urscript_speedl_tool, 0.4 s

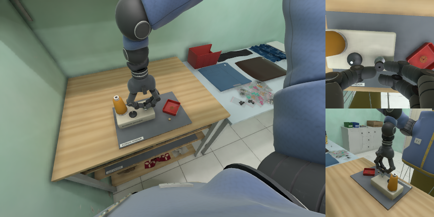R -85 444 377, 0 100 0, 94 0 35, 7, tips 0 -18 159, 15 16 160, -15 8 159. Camera 546, 0 78 63, 100 0 0

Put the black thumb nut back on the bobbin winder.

speedl(in_tool([0.000, -0.012, 0.005, 0.00, 0.00, 1.35]), a=5)
rq_move(255)
set_thumb([0.000, 0.000, 0.000])
set_index([0.000, 0.000, 0.000])
set_middle([0.000, 0.000, 0.000])
